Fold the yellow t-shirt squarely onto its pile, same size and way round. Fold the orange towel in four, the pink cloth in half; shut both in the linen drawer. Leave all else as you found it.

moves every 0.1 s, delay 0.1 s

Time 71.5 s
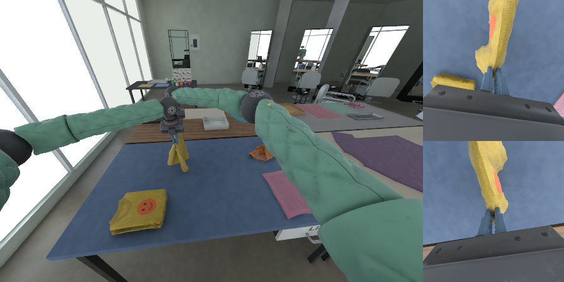C534 R446617444502599485401501489008e541550367 L450616410499599514599500511006e351564325 E493533

R486484490 L486483490
R487484488 L487484488
R487484486 L488484486
R488484484 L488484485
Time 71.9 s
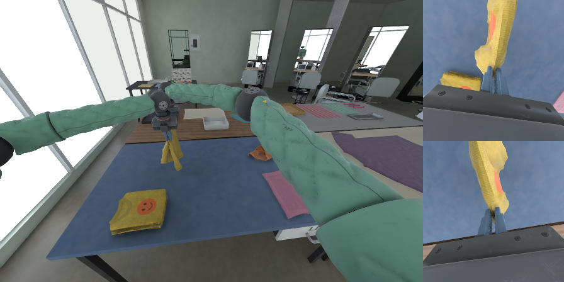C534 R439610441502599485401500489008e537547366 L443610407499599514599500511006e346561320 E493533

R489483483 L489483483
R490483482 L490483482
R493486484 L493486484
R496490489 L496491489
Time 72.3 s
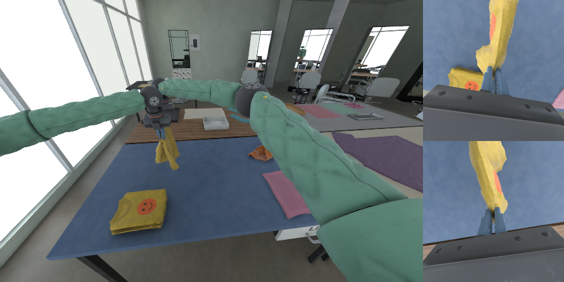C534 R434604434502599486401501489008e536543365 L438603400499599514599500511006e340559314 E493533

R499494494 L499495494
hold
hold
hold
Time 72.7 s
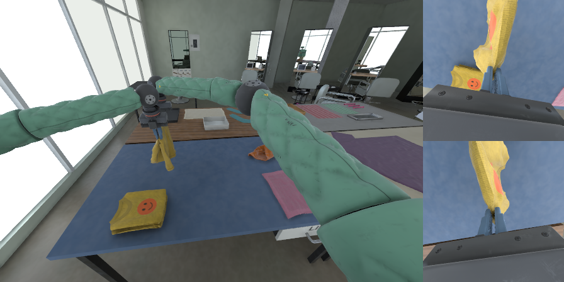C534 R432601431502599485401501489008e536541366 L436601397499599514599500511006e338558312 E493533

R501498498
R502498497 L502497498
hold
hold
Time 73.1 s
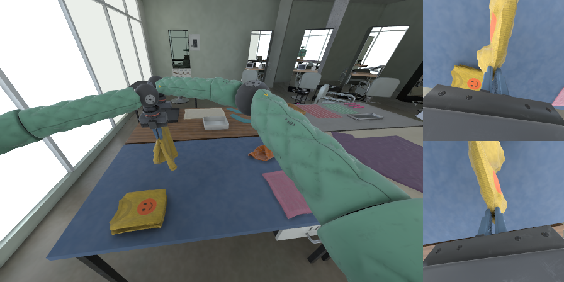C534 R432601431502599485401501489008e536541365 L436601397499599514599500511006e338558312 E493533

L502498499
hold
hold
hold
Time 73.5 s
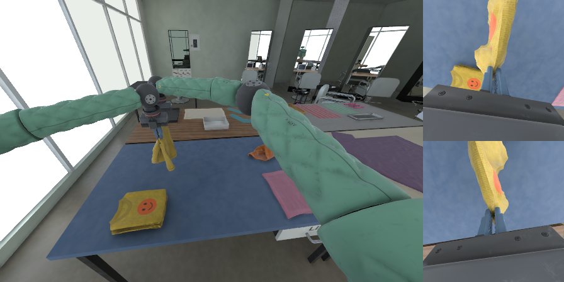C534 R432601431502599485401500489008e536541365 L437601397498599514599500511006e338558312 E493533

hold
hold
hold
hold
